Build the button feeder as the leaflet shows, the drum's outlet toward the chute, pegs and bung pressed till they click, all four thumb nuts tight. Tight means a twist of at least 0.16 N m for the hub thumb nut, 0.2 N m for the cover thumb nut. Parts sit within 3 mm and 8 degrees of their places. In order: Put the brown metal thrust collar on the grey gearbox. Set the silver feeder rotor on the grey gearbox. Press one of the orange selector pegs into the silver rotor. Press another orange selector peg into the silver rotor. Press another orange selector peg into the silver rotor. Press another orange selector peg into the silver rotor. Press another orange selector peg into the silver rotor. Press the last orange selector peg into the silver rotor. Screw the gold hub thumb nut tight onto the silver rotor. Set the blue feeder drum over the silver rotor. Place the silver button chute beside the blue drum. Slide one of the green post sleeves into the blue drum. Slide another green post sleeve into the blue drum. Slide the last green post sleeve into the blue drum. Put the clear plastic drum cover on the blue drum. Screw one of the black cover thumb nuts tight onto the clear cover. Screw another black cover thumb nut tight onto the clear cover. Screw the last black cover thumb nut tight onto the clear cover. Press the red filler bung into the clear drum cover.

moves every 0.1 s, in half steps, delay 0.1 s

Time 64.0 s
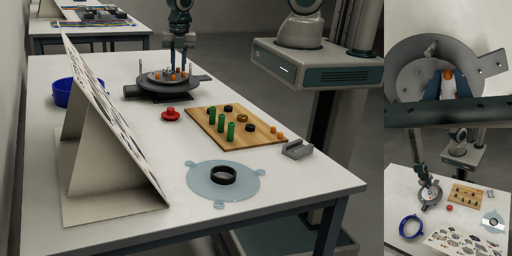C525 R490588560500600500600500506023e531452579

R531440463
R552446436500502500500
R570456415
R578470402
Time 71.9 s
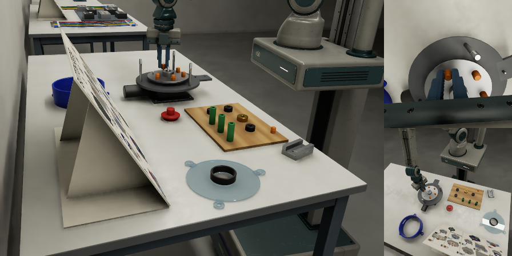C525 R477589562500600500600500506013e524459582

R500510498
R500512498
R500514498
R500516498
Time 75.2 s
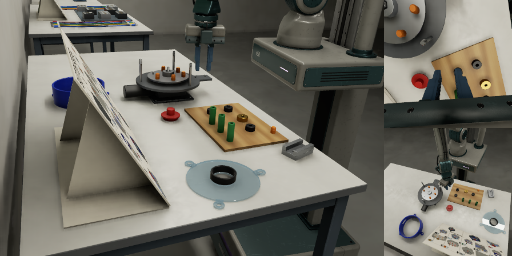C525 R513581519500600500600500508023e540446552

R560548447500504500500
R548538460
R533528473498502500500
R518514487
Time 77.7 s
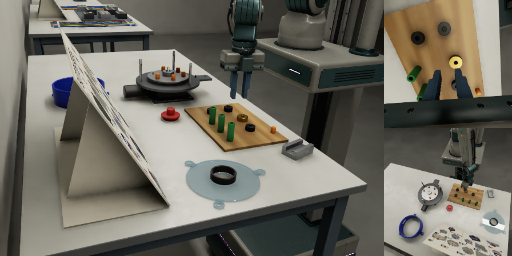C525 R535591498500600499598500522023e545450528

hold
hold
R514496490
R529494478
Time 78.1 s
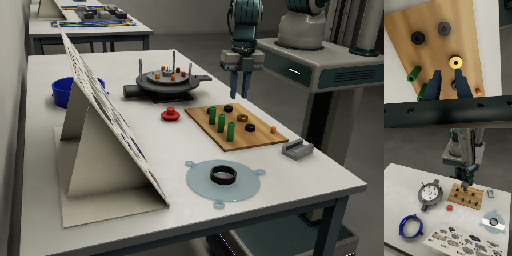C525 R535591497500600499598500522023e546450527

R545492463
R556492454
R565498448
R567506447
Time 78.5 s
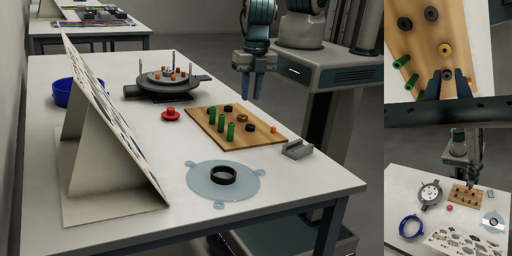C525 R546589489500600499598500522023e554449520

R561524453503500499500
R549538462
R529540476
R512532489
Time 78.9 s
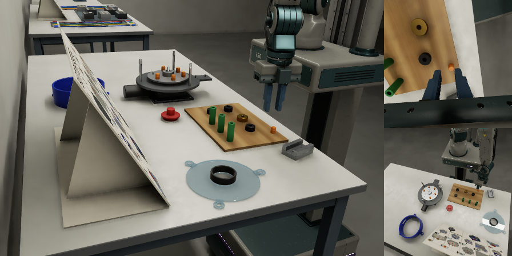C525 R558595479500600501598500522023e559454508

R503518497
hold
hold
R499500502
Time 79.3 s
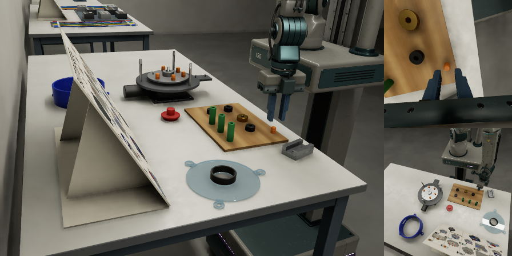C525 R559598478500600500598500522023e560456506

R499502502
R497512501
R496522501499500502500
R497528501
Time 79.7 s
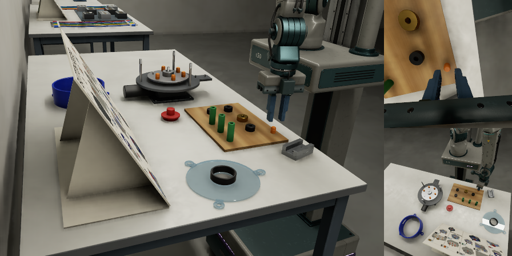C525 R559600479500600500598500522023e560458503

R500526500
R500526500
R500524500
R502514501
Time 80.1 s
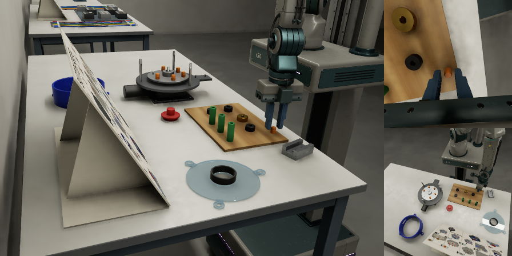C525 R559606479500600500598500522023e561462498

R500504500
hold
R500500500500500500477
R500500500
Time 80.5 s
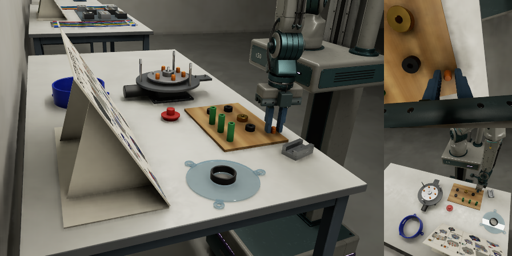C525 R559607479500600500598500522023e561463498

hold
hold
hold
hold
R495476502
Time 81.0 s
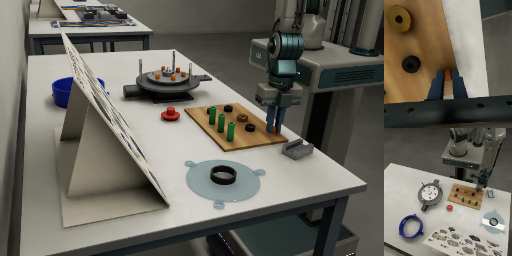C525 R559607479500600500598500522013e561463498

R488452509
R469434527500498500500
R446428545501496498500
R426432559501494498500
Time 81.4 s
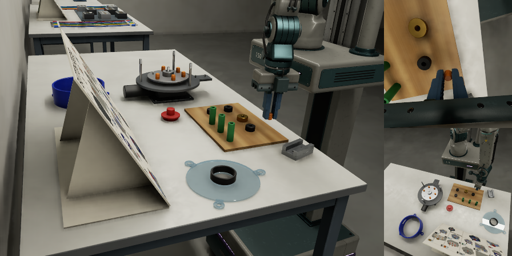C525 R552594484499600500597501523013e555453513

R414442570500494500500
R410452575500494500500
R408458576
R403464576500496500500
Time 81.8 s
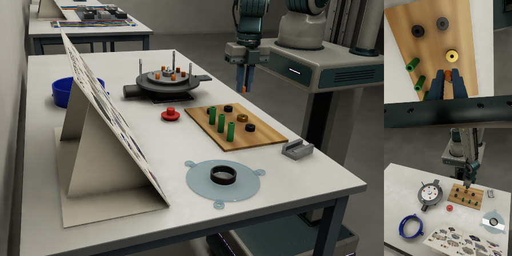C525 R533583500500600500596500527013e546446536

R403466576500494500500
R405470577500494500500
R403472578500494500500
R402476580500494500500
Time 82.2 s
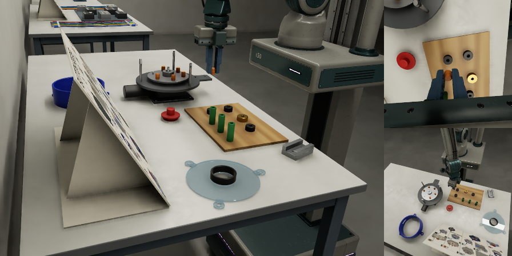C525 R511576516500600500595500532013e542444555

R401482582500494500500
R401488582
R401496582502496501500
R404510581502494501500
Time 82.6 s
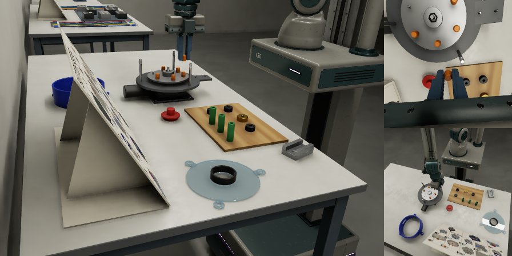C525 R490573534501600500594499535013e536448568

R408522580
R417536573499498502500
R433548559499496502500
R458552536
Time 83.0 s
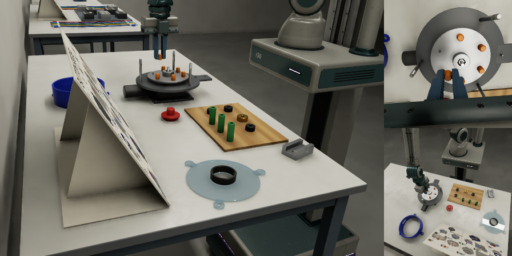C525 R472580550501600500592499538013e525458577

R481544517
R494526504
hold
hold
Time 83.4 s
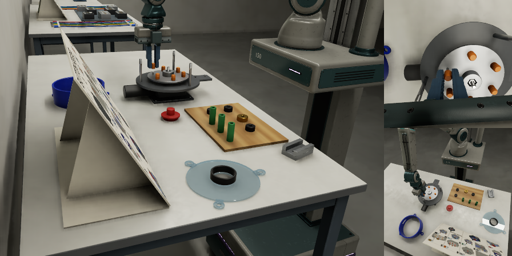C525 R469587552500600500592500538013e521462578

hold
R501502498
R501506498
R501510498
R501510498
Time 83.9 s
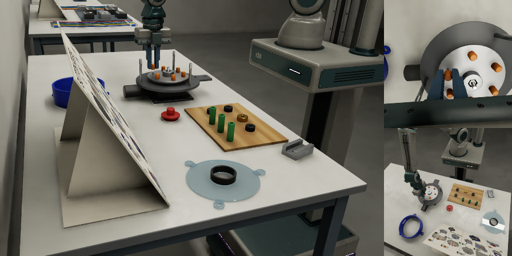C525 R469588552500600500592500538013e521463578

R501508498
R500506500
R500506500
R500504500
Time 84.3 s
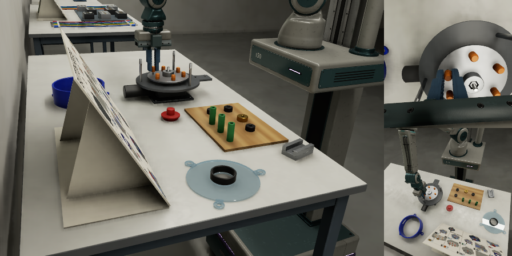C525 R469589552500600500592500538013e520464577

R500504500
R500508500
R502512501
R502514501
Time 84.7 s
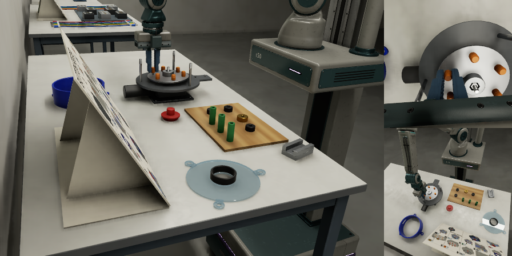C525 R469590552500600500592500538013e519464577

R502514501
R503516499
hold
hold
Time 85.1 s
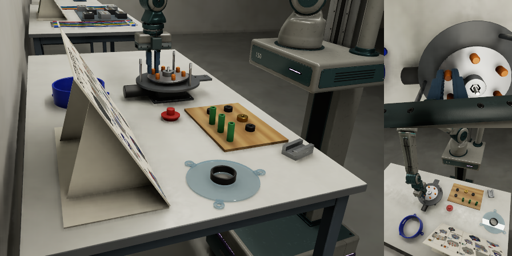C525 R469592552500600500592500538013e519465577

R503504499
R501500498
hold
hold
R502502501500500500510
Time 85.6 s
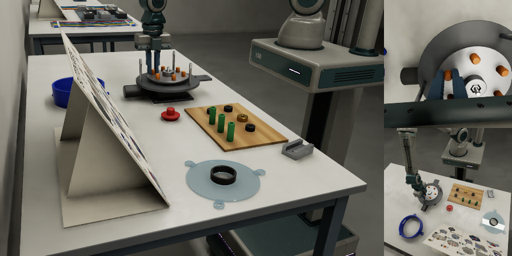C525 R469592552500600500592500538013e519465577

hold
R500500500
hold
hold
R500478500
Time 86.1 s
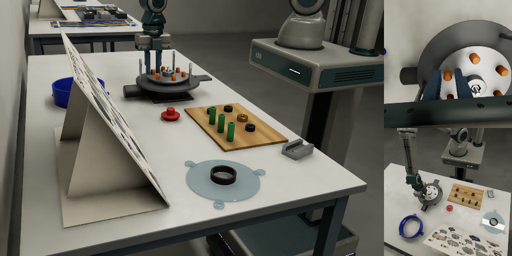C525 R469591552500600500592500539023e519465577

R503456499
R515442493
R533440480
R552444465
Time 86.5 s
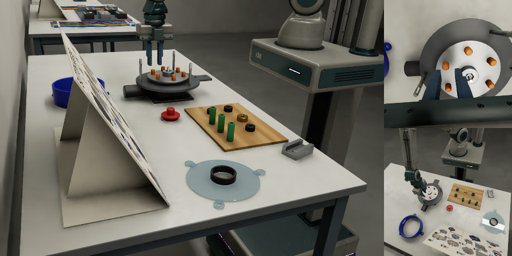C525 R472581550500600500592500538023e526457577

R572454453500500500518
R582468446
R584480442
R584490440501500498500
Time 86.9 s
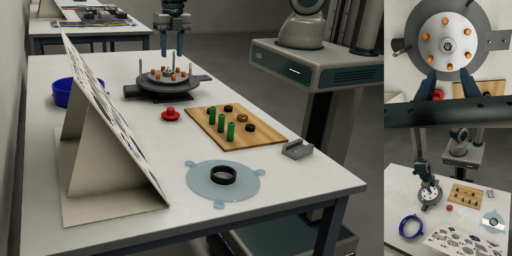C525 R489573539499600500592501538041e537447570

R585498439
R584506436
R582512435
R577520436
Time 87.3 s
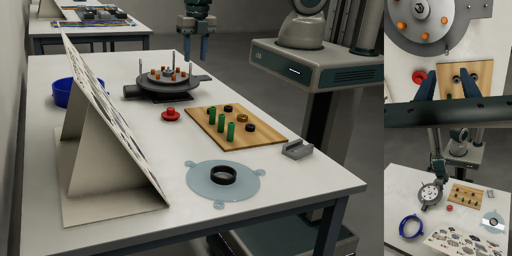C525 R508574525500600501592500538041e543443560

R576526435
R576530435
R576534435
R572540438
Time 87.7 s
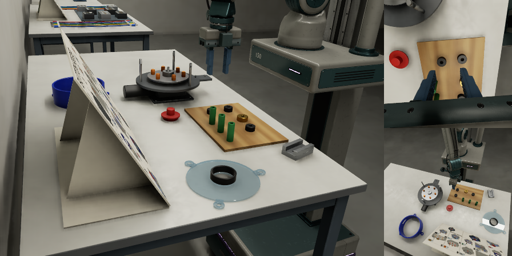C525 R525581511500600500592500538041e544444546

R569548442
R562558450
R551564458
R533558473
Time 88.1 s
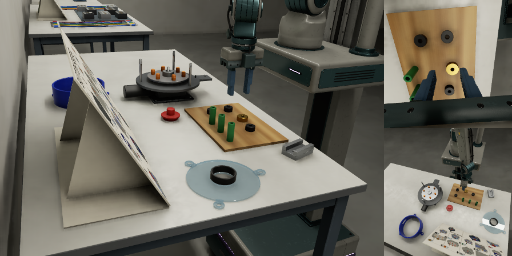C525 R538593500500600500592500538041e545451525

R515544486
R505522498
R500506500
hold
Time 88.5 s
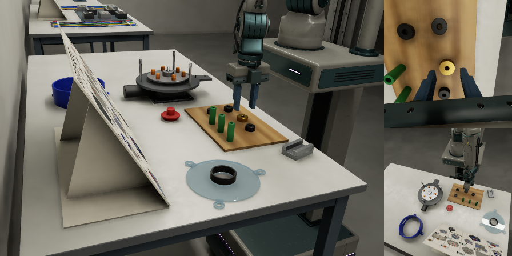C525 R540599498500600500592500538041e546455518

hold
R500502500500496500500
R500504500500490500500
R498506499500486500500
R498506499500486500500
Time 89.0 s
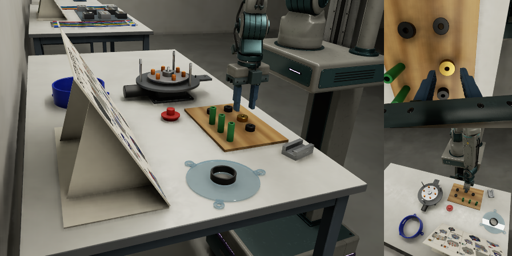C525 R540600498500600500590500544041e545456517

R498504499500488500500
R500506500500488500500
R499514502500488500500
R497522501500492500500
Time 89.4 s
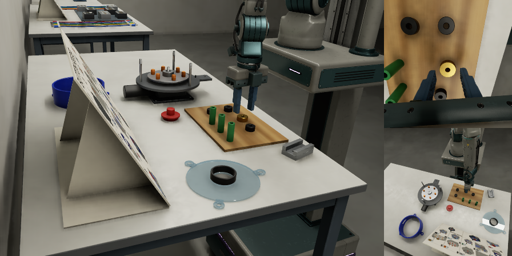C525 R540602498500600500585500552041e545457515

R498528499
R500528500
R502518501
hold
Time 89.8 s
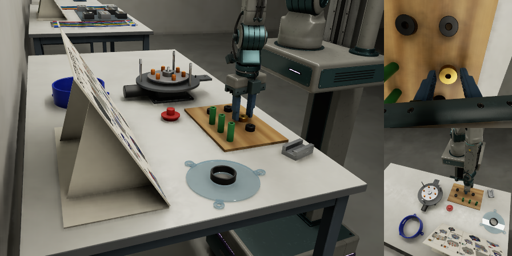C525 R540607498500600500584500554041e545462510

hold
R500500500500500500460
R500500500
hold
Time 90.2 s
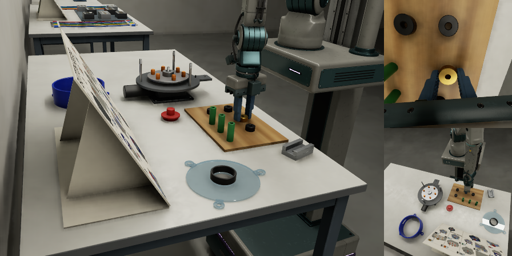C525 R540607498500600500584500554030e545462510

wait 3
R497480503
R492458506500498500500
R479438518498494499500
R465428532498490499500
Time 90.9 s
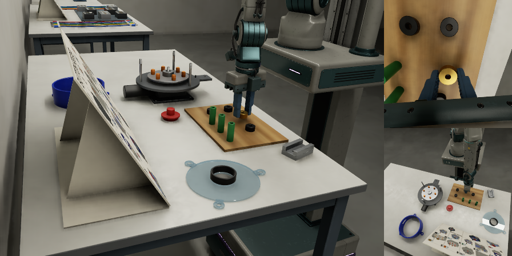C525 R539601499500600500584500555030e543455520

R452430547500488500500
R444436552500486500500
R437442554500486500500
R433446557500486500500
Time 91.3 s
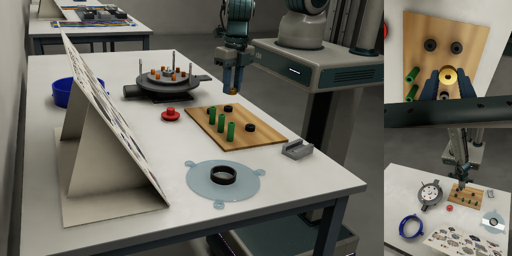C525 R527586509500600500578500562030e540447546

R432452561500484500500
R431458563500482500500
R429462564500484500500
R428466566500484500500
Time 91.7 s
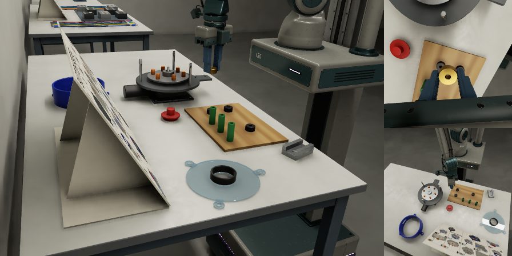C525 R512576522500600500570500572030e541444564

R428472568500482500500
R426480567500482500500
R426494567500482500500
R426508567500482500500
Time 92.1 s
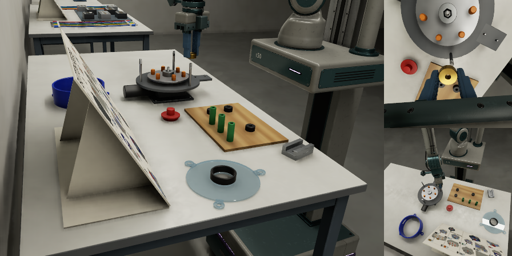C525 R496570537500600500560500580030e539447577

R434526562499484502500
R446542551499488502500
R465546532502492501500
R482540515502496501500
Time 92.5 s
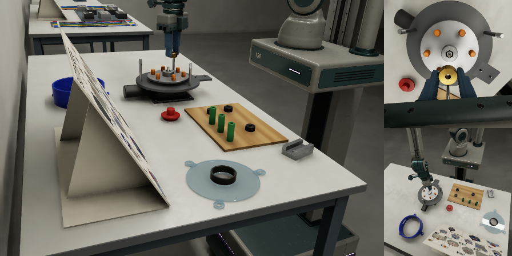C525 R483577549500600499551500586030e530455585

R494522504
R500506500
hold
hold
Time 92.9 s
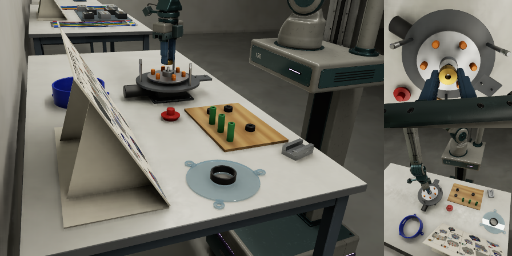C525 R482581550500600500550500587030e528457584

R500500500
R502504501
R502508501
R502510501
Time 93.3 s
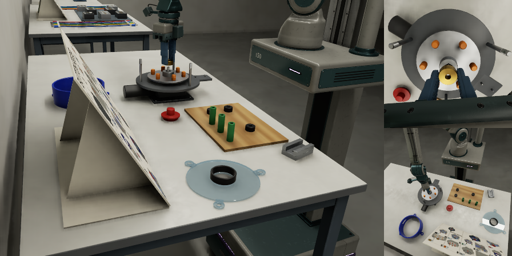C525 R482582550500600500550500587030e528457584

R500508500
R500506500
R500506500
R500506500
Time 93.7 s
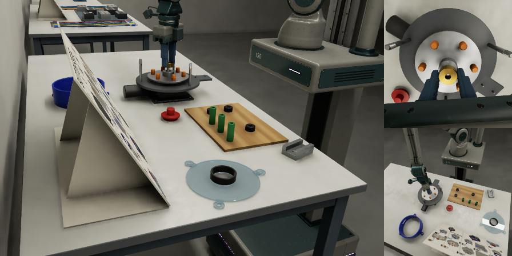C525 R482584550500600500550500587030e527458584

R500508500
R500508500
R500508500
R500506500
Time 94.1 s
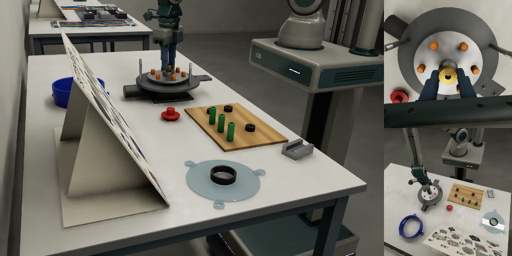C525 R482586550500600500550500587030e526459584

hold
hold
R501502498500542500500
R501502498500584500500
R500502500500600500500e502490469
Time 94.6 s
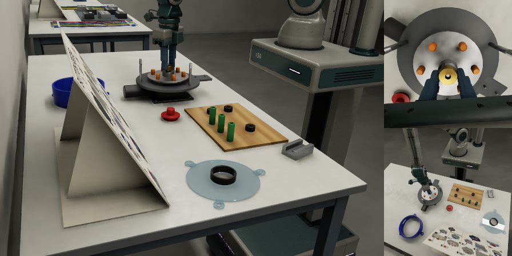C525 R482586550500600500567500574030e526458580

R500502500500602500500
R500502500500602500500
R500502500500602500500
R500502500500600500500
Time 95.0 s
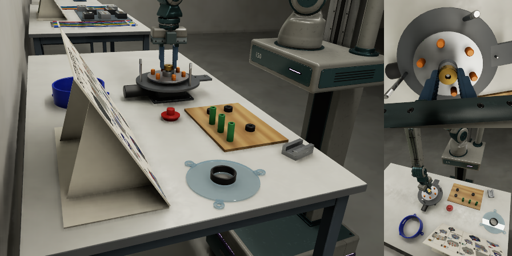C525 R482586550500600500600500507030e527456573

R499502502500600500500
R499502502500602500500
R499502502501602498500
R499502502501602498500
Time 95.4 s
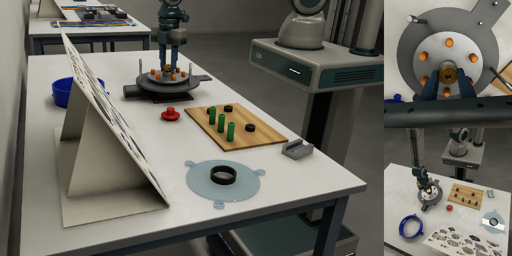C525 R482586550500600499576500436030e528454564

R499502502500602500500
R499502502502602501500
R499502504502600501500
R499502504500600500500
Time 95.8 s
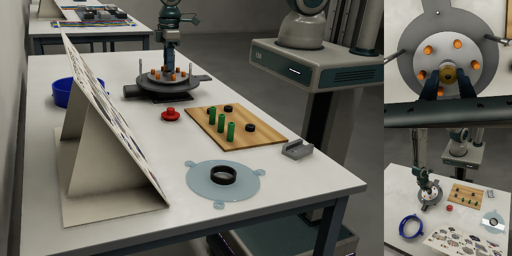C525 R482586550500600500510500401030e529454556

R499502504500602500500
R499502504502602501500
R499502504502602501500
R499502504502602501500
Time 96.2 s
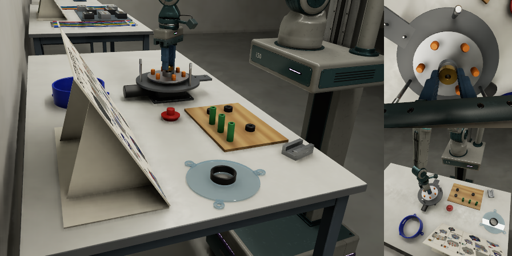C525 R482586550500600499438499421030e530454548

R499502504502600501500
R498502506500600500500
R498502506500602500500
R498502506503602499500
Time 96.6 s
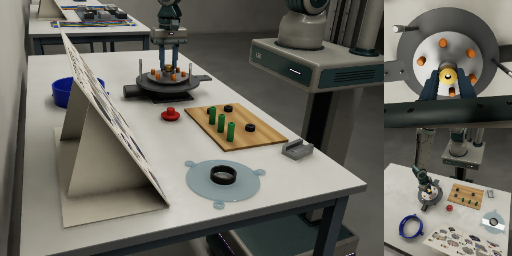C525 R482586550500600499401500486030e531456540

R498500506503594499500
R498500506502558501500
R498500506502520501500
hold
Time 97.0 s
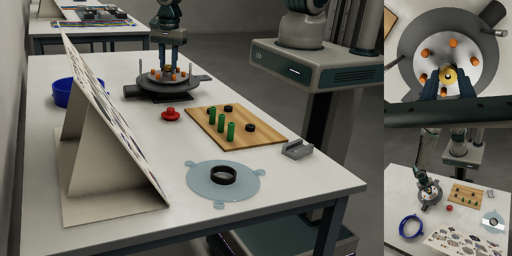C525 R482586550500600499408500540030e531457534

hold
R499502502502498501516
R500502500502488501500
R500502500500454500500
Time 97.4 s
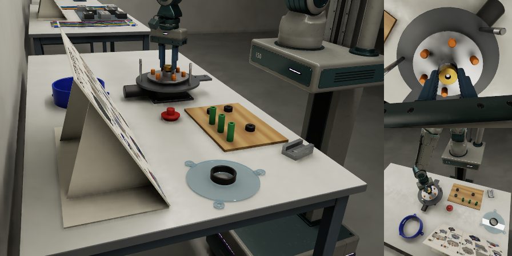C525 R482587550500600500407500537046e531457534

R501500498500418500500
R500500500500402500500
R500500500501398498500
R500500500501398498500
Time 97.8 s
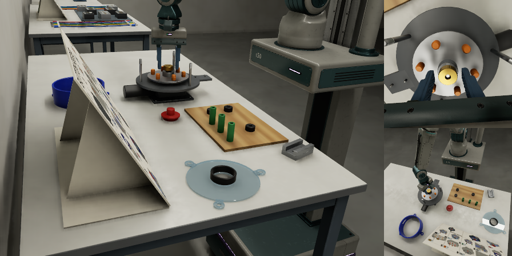C525 R482587550500600500405500470046e530455541

R500500500498400499500
R500500500498400499500
R500500500500400500500
R500500500500400500500
